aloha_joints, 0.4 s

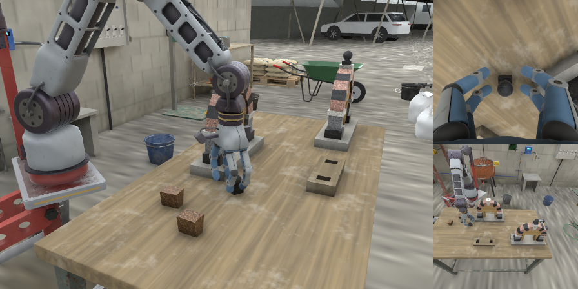R joints 50 29 109 0 43 -133, 635 -401 38, 0 1 -100, 13 99 1, 54, tips 18 -35 146, 18 35 146, -18 35 147, -18 -35 146. Torso joints 346. Base. Camera 174 -1028 423, 52 78 -35, 83 -56 0
[0.879, 0.500, 1.900, 0.000, 0.749, -2.316, 0.42, 0.018, -0.035, 0.146, 0.018, 0.035, 0.146, -0.018, 0.035, 0.147, -0.018, -0.035, 0.146, 0.346, 0.000, 0.000, 0.000]

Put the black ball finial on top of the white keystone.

[0.880, 0.503, 1.901, 0.000, 0.745, -2.317, 0.43, 0.018, -0.035, 0.146, 0.018, 0.035, 0.146, -0.018, 0.026, 0.147, -0.018, -0.027, 0.146, 0.346, 0.000, 0.000, 0.000]
